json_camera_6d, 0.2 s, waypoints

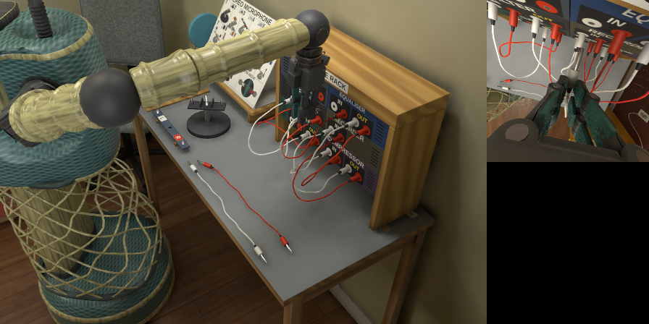R 156 -130 1255, 1 76 65, 51 56 -66, 13. Camera 1827, -3 -76 -65
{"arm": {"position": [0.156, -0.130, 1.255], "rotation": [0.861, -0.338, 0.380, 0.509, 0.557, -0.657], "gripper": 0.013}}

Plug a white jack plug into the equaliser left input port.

{"arm": {"position": [0.169, -0.131, 1.259], "rotation": [0.859, -0.346, 0.377, 0.511, 0.548, -0.662], "gripper": 0.000}}
